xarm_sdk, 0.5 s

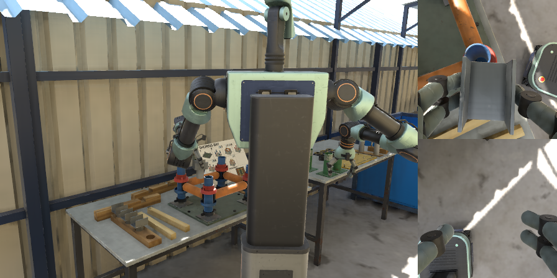R 420 -388 319, 29 0 -96, 0 -100 0, 73, tips 0 -46 145, 12 45 147, -12 45 147. L 560 274 317, 12 -35 -93, -95 -33 0, 45, tips 0 32 145, 12 -31 146, -12 -31 147. Base. Camera -1142 191 827, 98 2 -22, 2 -100 1
right.set_servo_cartesian([420.5, -387.8, 319.1, 179.9, -17.1, 0.0])
right.set_gripper_position(494)
right.move_thumb(0.0, -45.8, 145.4)
right.move_index(11.5, 44.6, 147.0)
right.move_middle(-11.5, 44.7, 146.9)
left.set_servo_cartesian([559.6, 274.2, 317.2, -179.8, -21.8, -71.0])
left.set_gripper_position(304)
left.move_thumb(0.0, 31.6, 144.9)
left.move_index(11.5, -30.7, 146.4)
left.move_middle(-11.5, -30.7, 146.6)
base.move(0.0, 0.0, 0.0)

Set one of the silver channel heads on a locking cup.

right.set_servo_cartesian([420.4, -388.7, 318.8, 180.0, -17.1, 0.0])
right.set_gripper_position(492)
right.move_thumb(0.0, -46.6, 145.8)
right.move_index(11.5, 44.3, 147.0)
right.move_middle(-11.5, 45.2, 146.7)
left.set_servo_cartesian([593.9, 230.6, 323.2, -179.9, -22.2, -47.3])
left.set_gripper_position(206)
left.move_thumb(0.0, 2.8, 134.6)
left.move_index(11.5, -6.0, 139.4)
left.move_middle(-11.5, -6.0, 139.2)
base.move(0.1, -0.1, 0.0)
